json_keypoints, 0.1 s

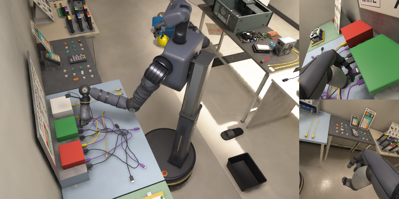R 367 -398 294, -9 18 -98, 90 43 0, 16, tips 15 25 125, 15 69 126, 7 43 74, -10 40 66, -22 39 60. L 420 497 130, 13 27 -95, 78 -63 -7, 3, tips 15 -34 124, 16 -60 125, 6 -45 63, -10 -43 56, -22 -42 51. Base. Camera -358 1142 1423, 30 -60 -74, -87 -49 5
{"right": {"points": [377.1, -419.0, 412.1, 350.5, -405.6, 294.5, 383.0, -390.0, 294.4], "thumb": [14.7, 24.9, 124.6], "index": [15.1, 68.8, 125.5], "middle": [6.6, 43.0, 73.6], "ring": [-9.8, 40.4, 65.8], "little": [-21.6, 39.4, 59.8]}, "left": {"points": [404.5, 465.0, 244.2, 429.4, 489.6, 128.9, 411.5, 504.1, 130.4], "thumb": [14.6, -34.2, 123.7], "index": [15.6, -59.8, 125.1], "middle": [6.4, -45.1, 62.8], "ring": [-10.1, -43.2, 55.5], "little": [-21.8, -41.5, 50.9]}, "base": [0.0, 0.0, 0.000]}

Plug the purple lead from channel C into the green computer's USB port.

{"right": {"points": [377.4, -418.8, 412.1, 351.0, -405.3, 294.5, 383.0, -390.0, 294.4], "thumb": [14.8, 25.4, 124.2], "index": [14.9, 69.0, 125.5], "middle": [6.6, 43.2, 73.8], "ring": [-9.9, 40.4, 65.7], "little": [-21.3, 39.2, 59.3]}, "left": {"points": [407.2, 467.8, 244.8, 431.1, 493.6, 129.6, 415.6, 506.1, 130.9], "thumb": [16.8, -49.6, 118.5], "index": [18.0, -45.7, 120.1], "middle": [6.3, -44.6, 63.0], "ring": [-10.2, -43.5, 55.3], "little": [-21.2, -40.9, 51.0]}}
